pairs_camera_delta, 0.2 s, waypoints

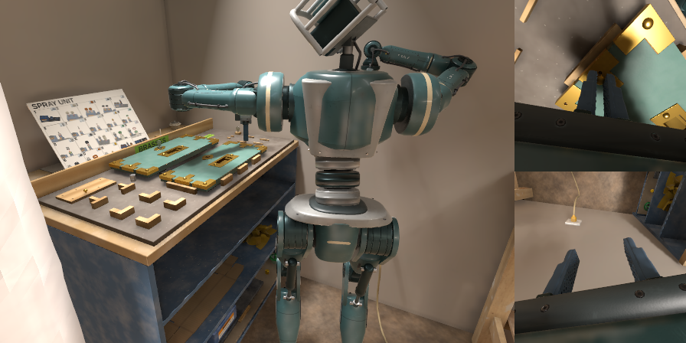R 430 -261 1215, 1 92 38, -99 -4 12, 60. L -49 -149 1333, 0 92 38, 5 38 -92, 11. Base. Camera 461, -1 -92 -39

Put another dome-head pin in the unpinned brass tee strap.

R: position x=+0 y=+0 z=+0 | L: position x=-1 y=+1 z=+1 rotation rx=-0.1 ry=+0.0 rz=+0.0 grip=-11 | base forward=+0 left=+0 turn_left=+0.0
